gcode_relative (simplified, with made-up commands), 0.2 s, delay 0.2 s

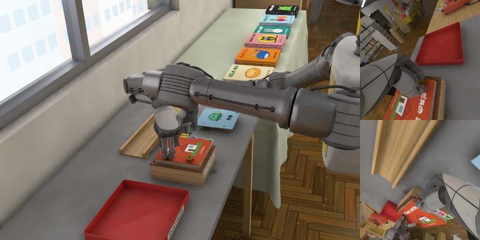R 625 -138 69, 0 100 -4, 0 -4 -100, 0, tips 18 46 133, 18 58 135, 7 49 68, -11 47 60. L 604 16 86, 0 1 -100, 62 -79 -1, 16, tips 16 -34 134, 26 -65 135, 7 -67 135, -11 -47 60. Base. Camera 139 1069 816, 32 -82 -47, -94 -34 -5

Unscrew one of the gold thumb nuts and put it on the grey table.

T1 M100 (thumb) 0.0 -0.1 1.0
T2 G91 G1 X-0.5 Y-0.2 Z0.1 A0.2 B-0.1 C25.4 S1.7
